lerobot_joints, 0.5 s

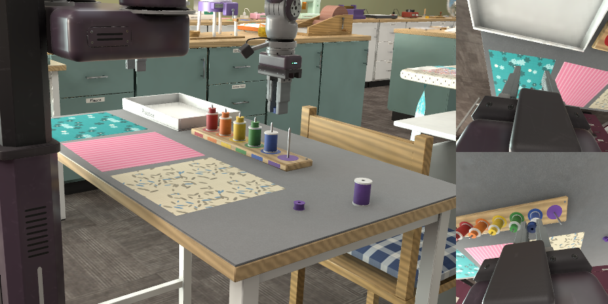R joints -12 31 44 85 0 19 12, 421 -111 116, 1 0 -100, -1 -100 0, 19. L joints 35 22 37 109 0 12 -35, 312 363 160, 0 0 -100, -1 -100 0, 46. Torso joints 819. Base. Camera -456 -1074 378, 58 76 -28, 80 -60 3
{"right_j1.pos": -12.0, "right_j2.pos": 31.0, "right_j3.pos": 44.5, "right_j4.pos": 85.3, "right_j5.pos": 0.3, "right_j6.pos": 18.6, "right_j7.pos": 12.4, "right_grip.pos": 20, "left_j1.pos": 34.7, "left_j2.pos": 22.3, "left_j3.pos": 36.5, "left_j4.pos": 109.2, "left_j5.pos": 0.2, "left_j6.pos": 11.9, "left_j7.pos": -35.4, "left_grip.pos": 49, "t1.pos": 818.9, "forward.pos": 0.0, "left.pos": 0.0, "turn_left.pos": 0.0}

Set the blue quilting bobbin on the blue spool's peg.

{"right_j1.pos": -11.8, "right_j2.pos": 29.3, "right_j3.pos": 46.8, "right_j4.pos": 88.5, "right_j5.pos": 0.3, "right_j6.pos": 15.4, "right_j7.pos": 12.2, "right_grip.pos": 18, "left_j1.pos": 34.7, "left_j2.pos": 22.3, "left_j3.pos": 36.6, "left_j4.pos": 109.2, "left_j5.pos": 0.2, "left_j6.pos": 11.8, "left_j7.pos": -35.4, "left_grip.pos": 49, "t1.pos": 818.9, "forward.pos": 0.0, "left.pos": 0.1, "turn_left.pos": 0.0}
